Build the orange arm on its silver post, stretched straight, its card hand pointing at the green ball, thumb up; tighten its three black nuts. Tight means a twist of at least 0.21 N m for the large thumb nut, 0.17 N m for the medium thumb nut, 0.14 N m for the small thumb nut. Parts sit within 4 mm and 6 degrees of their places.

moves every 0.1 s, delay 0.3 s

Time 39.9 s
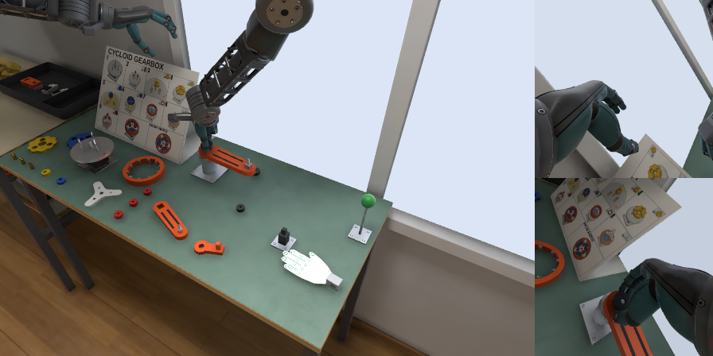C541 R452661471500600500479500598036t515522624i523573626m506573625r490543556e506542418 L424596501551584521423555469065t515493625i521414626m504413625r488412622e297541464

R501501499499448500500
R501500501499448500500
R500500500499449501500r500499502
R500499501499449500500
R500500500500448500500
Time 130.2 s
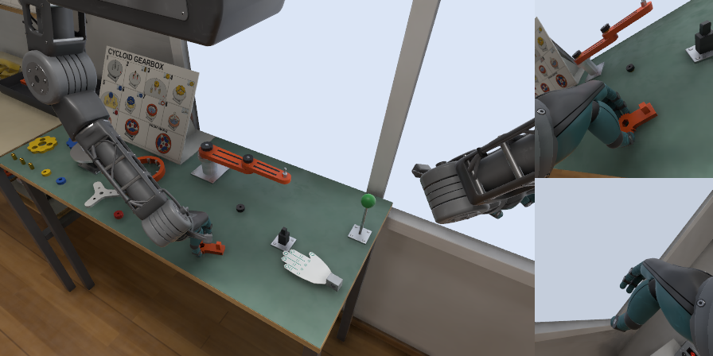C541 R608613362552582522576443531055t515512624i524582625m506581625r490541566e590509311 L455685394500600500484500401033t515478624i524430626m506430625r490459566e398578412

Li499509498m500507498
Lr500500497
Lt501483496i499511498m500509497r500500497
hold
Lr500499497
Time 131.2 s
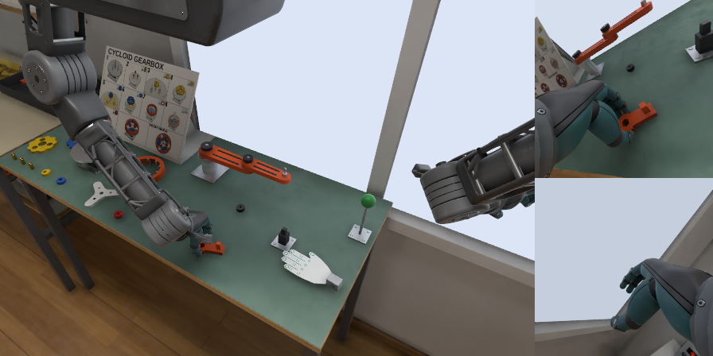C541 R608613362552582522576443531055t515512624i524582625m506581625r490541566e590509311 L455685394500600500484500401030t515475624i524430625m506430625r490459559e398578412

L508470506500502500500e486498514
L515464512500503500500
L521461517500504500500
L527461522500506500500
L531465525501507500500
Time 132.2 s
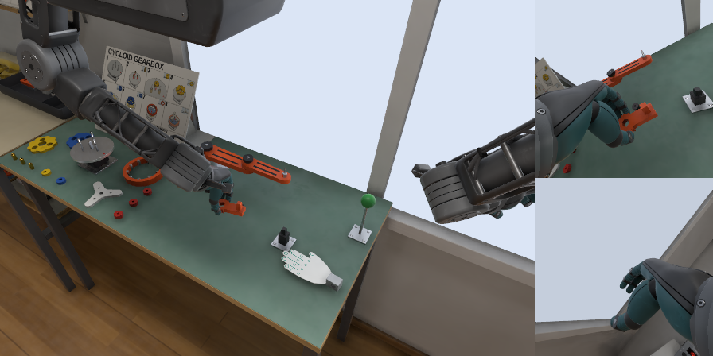C541 R608613362552582522576443531055t515512624i524582625m506581625r490541566e590509311 L471658407500600500473500404030t515476624i524430625m506431625r490458556e391576425

L541487532500508500500e522503519
L541490532500509500500e524502519
L541494532500509500500e525501518
L536500527500507500500e524501515
L528505522500506500500
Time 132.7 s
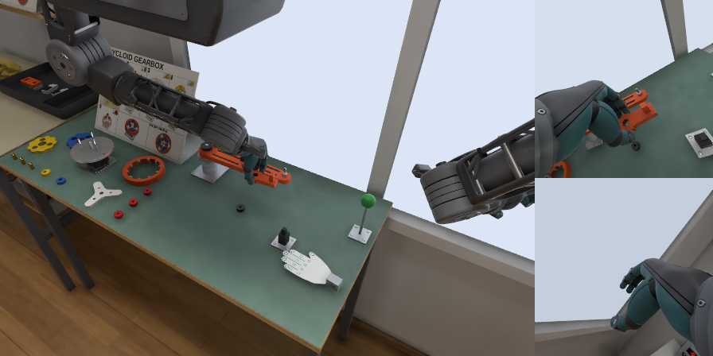C541 R608613362552582522576443531055t515512624i524582625m506581625r490541566e590509311 L492648423499600501459500409030t516476624i524430626m506431625r490457556e400578435

L518509514
L510511508500502500500
L504508503
hold
hold
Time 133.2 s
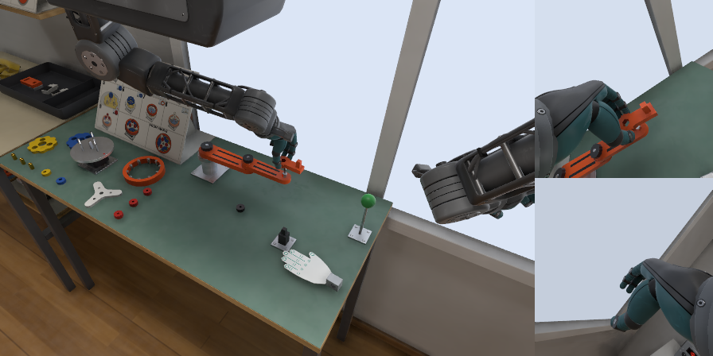C541 R608613362552582522576443531055t515512624i524582625m506581625r490541566e590509311 L508649436499600501449500414030t516476624i524430626m506431625r490457556e411578442

Lt501482495m500508498
hold
L499501499499499498500
L498502499497499497500
L498506500
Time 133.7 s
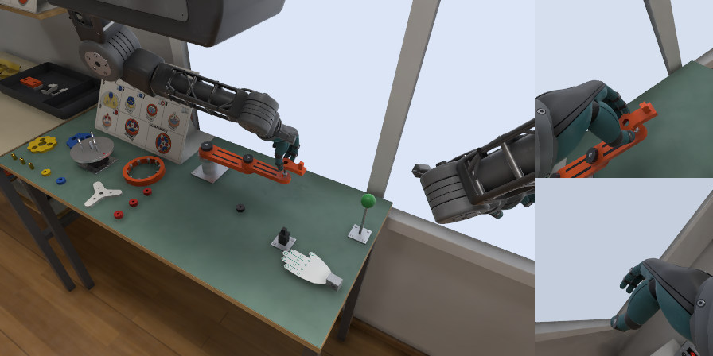C541 R608613362552582522576443531055t515512624i524582625m506581625r490541566e590509311 L509651437499600501448500415030t516476624i524430626m506431625r490457556e412579442

L500510500
L500512499
L500512499
L500509501
L500506500
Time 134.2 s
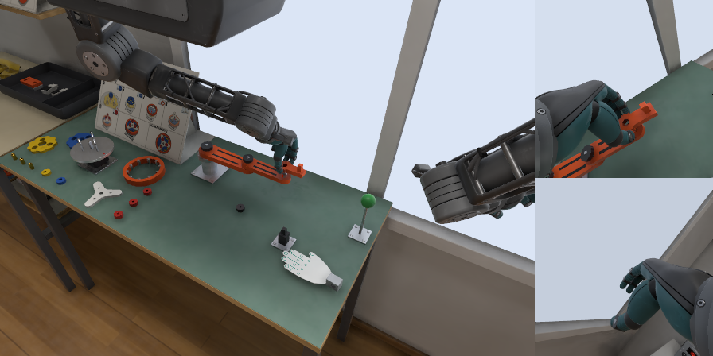C541 R608613362552582522576443531055t515512624i524582625m506581625r490541566e590509311 L509654436501600498449499414030t516476624i524430626m506431625r490457556e411579442

L500505500
L500504500
L500502500
hold
hold
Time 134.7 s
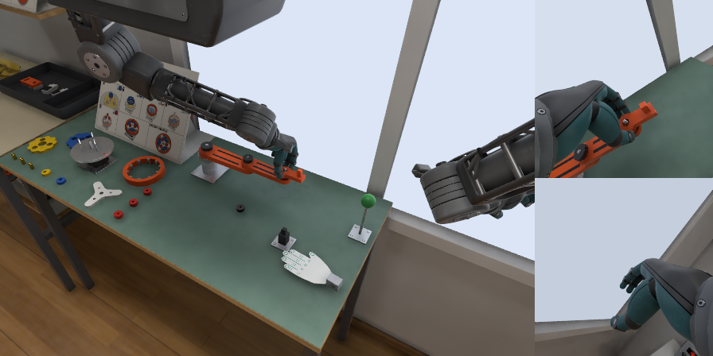C541 R608613362552582522576443531055t515512624i524582625m506581625r490541566e590509311 L509658436502600498449499414030t516475624i524430626m506431625r490457556e412579441

L500503500501499501500
L500505500
L500505499501499501500
hold
hold
L499500499
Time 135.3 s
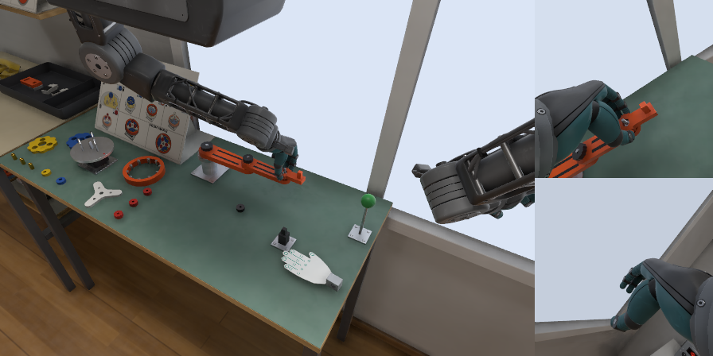C541 R608613362552582522576443531055t515512624i524582625m506581625r490541566e590509311 L509659436501600499450500414030t516475624i524430626m506431625r490457556e413579440

hold
hold
hold
Lt501486496i498508498m500506498
Lt500495499i499503499m500502499
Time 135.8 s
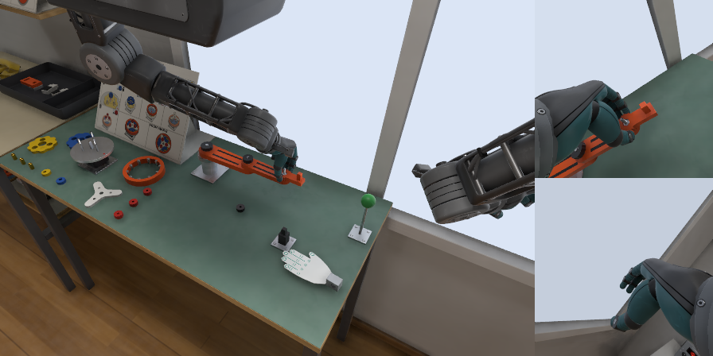C541 R608613362552582522576443531055t515512624i524582625m506581625r490541566e590509311 L509660436500600500450500413030t516475624i524430626m506431625r490457556e414579439

Lt500501500i500499500m500499500
Lt500503500i501497500m500497500
Lt500505500i500495500m500495500
L500499500t500509500i500491500m500490500r500502504
Lt500507500i499493500m500493500r500503506
Li499496500r500503507
Lr500501506
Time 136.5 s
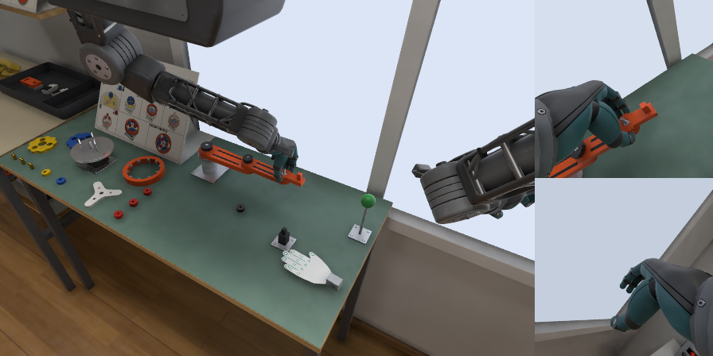C541 R608613362552582522576443531055t515512624i524582625m506581625r490541566e590509311 L509660436500600500450500413037t516479624i525427626m507428625r490457556e414579439

Li500501500r500500504
Lr500500503
hold
hold
R491503505499494501500t500503500i500498500m500498500 L500489500e499498505
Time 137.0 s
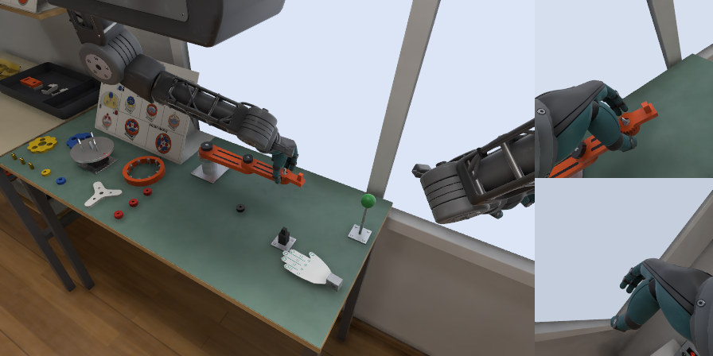C541 R608613362552582522576443531055t515512624i524582625m506581625r490541566e590509311 L509659436500600500450500413050t516486624i523421626m507421625r490460564e414579439

R480507510499488502500t501514499i499493500m500494499r500500498 L498478502t499501500i500498500m500499500
R469511515498482502500t500505500i500498500m500498500r500499500 L486472507502499499500
R462514518497477503500t501516498i499492499m500492498r500500498 L471474513504498498500
R455517522496472503500t500496500i500499500m500499500r500500501 L457477518506497497500
R451518525496469503500 L450481523507496496500e452484516
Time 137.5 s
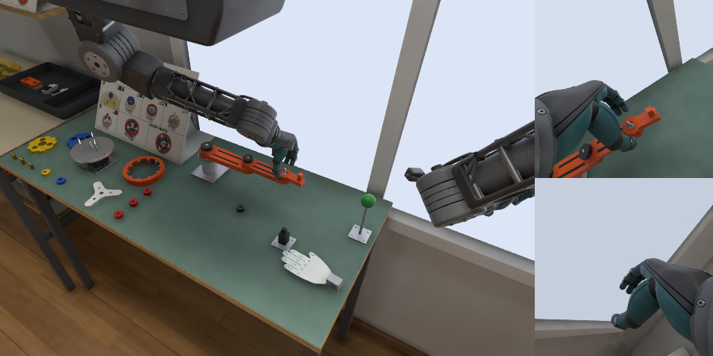C541 R602615365548583526573445540044t515519624i524578625m506578625r490541565e590509311 L508653436501600500450500413051t515486624i524421626m507420625r490460566e412579441

R449519527495468503500 L446485524508496496500e452480517
R449519527495468503500 L445488524508496496500e453477515
R450519527495468502500i500501500 L445490524508496496500e455474512
R450520527494468502500 L445491525509496496500e458471511
R450520528494468501500 L445493525509496497500e462469510
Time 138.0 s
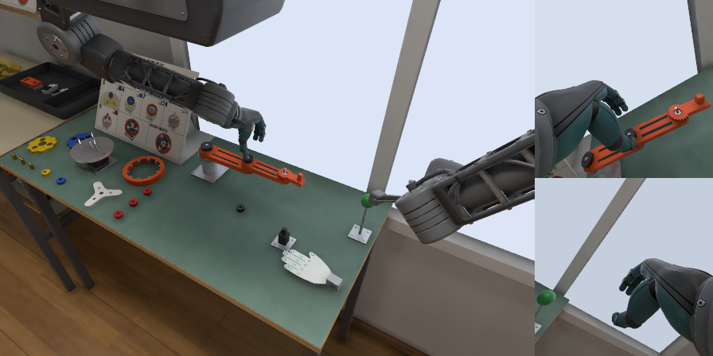C541 R577624378527588539544452576044t515517624i523576625m506576625r490540566e590515312 L485643447506599512455514412052t515486624i524419626m507420625r490460566e391572448

R450520528494468500500 L446494525508496497500e465468510
R449520528494468500500 L445494524508496497500e469468509
R450520529494469499500 L445494525509496497500e472468509
R450521529494469498500 L445495525509495496500e476468508
R450522529494469498500 L445495525509495497500
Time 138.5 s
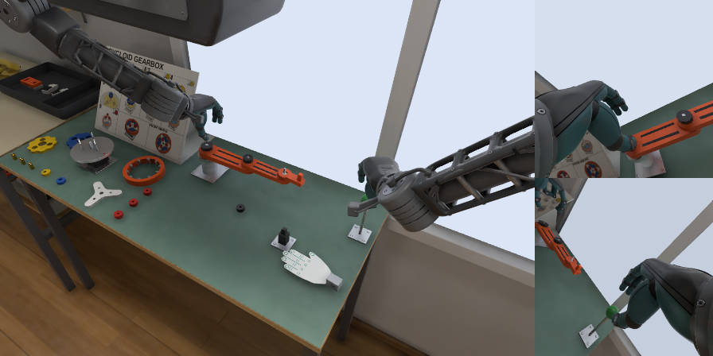C541 R552634390505592539500461592045t515517624i523577625m506576625r490540566e590524318 L459638459511596526462528412052t515486624i524419626m507420625r490460566e369556454

R449521528494469497500e497530540 L445496524508496497500
R450522528494469496500e495531546 L447497524508496497500
R449522529495469496500e494528562 L453497521508497498500
R447523528495469496500e493521587 L462497517507497499500
R449524528495469495500e485511606 L472499513505498499500
